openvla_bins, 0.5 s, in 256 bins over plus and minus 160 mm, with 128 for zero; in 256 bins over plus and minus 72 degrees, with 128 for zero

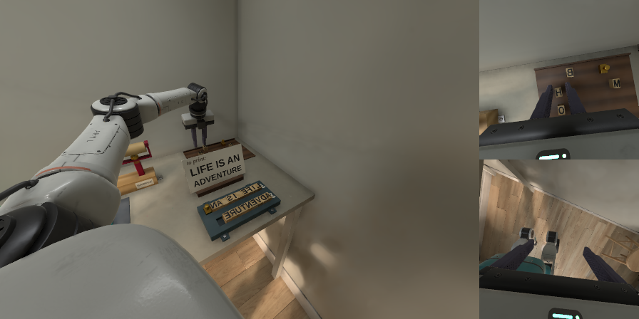R 272 228 62, 0 83 56, 70 40 -59, 128. L -198 -82 794, -15 65 75, 87 -28 41, 33. Base. Head 45 34. Camera 450, 0 -83 -56

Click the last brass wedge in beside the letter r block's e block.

128 128 128 128 128 128 255 128 128 128 128 128 128 65 196 128 128 128 128
